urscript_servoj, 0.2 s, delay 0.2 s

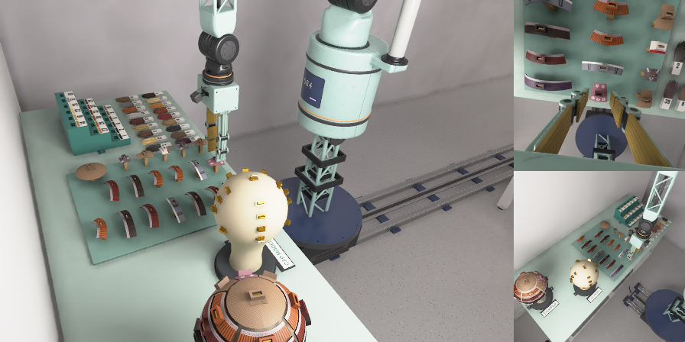R joints -11 52 131 0 -3 11, 576 106 88, 0 0 -100, 0 -100 0, 52. Torso joints 227. Camera 1041 1067 788, -44 -68 -59, -87 49 8
servoj([-0.1912, 0.9131, 2.2910, -0.0037, -0.0609, 0.1899])
rq_move(179)
set_torso([0.227])

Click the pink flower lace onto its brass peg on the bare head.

servoj([-0.1910, 0.9482, 2.2831, -0.0096, -0.0939, 0.1972])
rq_move(239)
